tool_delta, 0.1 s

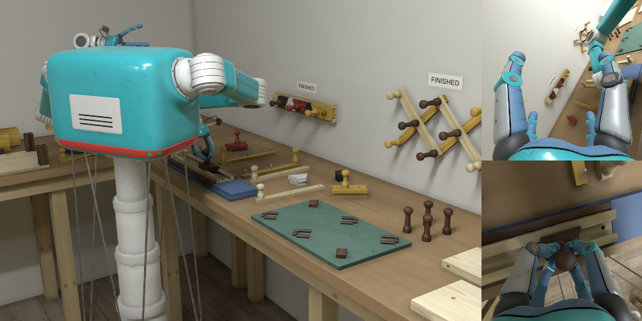R -146 597 2064, 28 95 -12, -46 3 -89, 9, tips 0 -13 122, 13 0 122, 0 10 122, -11 0 120. L -378 202 2188, 98 7 -17, -17 -1 -98, 126, tips 0 73 123, 73 0 123, 0 -73 123, -73 0 123. Base. Camera 1519, -1 29 96, 100 3 0

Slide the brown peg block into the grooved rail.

R498500499500499500501t500498500i502500500m500502500r499500500 L500499499500500500500 B500500500
